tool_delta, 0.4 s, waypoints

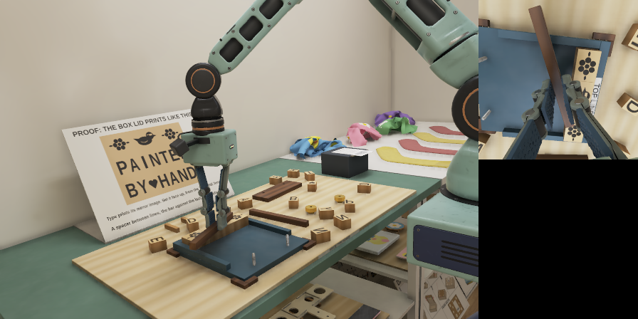R -72 298 773, -1 100 0, -92 -1 40, 13. Base. Camera 379, -2 22 97, 100 8 0

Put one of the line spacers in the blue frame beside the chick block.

R456480505501499542494 B500500500
